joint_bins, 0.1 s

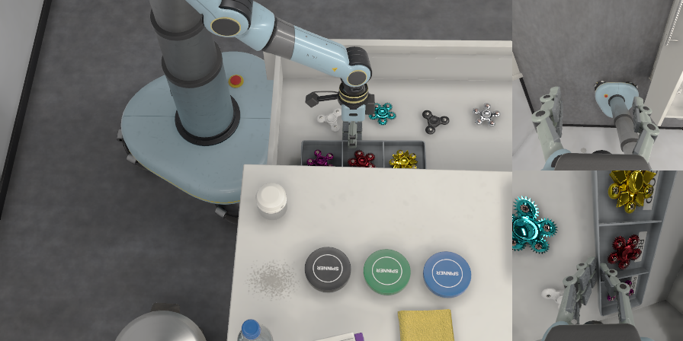R joints 23 0 33 -18 -58 9, 431 -298 15, 0 -26 -96, 2 -96 26, 3. L joints 26 0 88 0 -114 0, 500 241 318, 0 0 -100, 0 -100 0, 104. Torso joints 591. Camera 429 -1230 1705, -11 45 -89, 99 8 -9

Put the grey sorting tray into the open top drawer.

127 128 131 128 126 128 45 128 128 128 128 128 128 255 128
